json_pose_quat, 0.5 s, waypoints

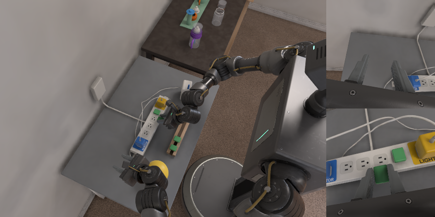R 520 -43 79, 67 -1 -74, -1 -100 0, 27. L 563 275 225, 80 -14 -58, -18 -98 0, 45. Base. Camera 330 472 1176, 16 -46 -87, -92 -40 4
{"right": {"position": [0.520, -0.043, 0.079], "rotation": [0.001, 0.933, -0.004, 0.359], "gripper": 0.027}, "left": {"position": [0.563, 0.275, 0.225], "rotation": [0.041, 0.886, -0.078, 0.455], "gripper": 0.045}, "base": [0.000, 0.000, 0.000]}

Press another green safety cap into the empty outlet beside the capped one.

{"right": {"position": [0.553, -0.044, 0.074], "rotation": [0.002, 0.933, 0.000, 0.360], "gripper": 0.000}, "left": {"position": [0.562, 0.276, 0.225]}}
